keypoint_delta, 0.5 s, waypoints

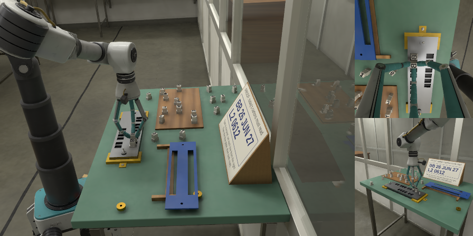R -191 625 975, -1 100 -5, -87 2 49, 12, tips 0 -15 198, 13 7 199, -6 4 196. Base. Camera 680, -3 50 86, 100 5 0

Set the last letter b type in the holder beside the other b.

R500514501489501504510500493t501512496i487486493m501498499 B500500500
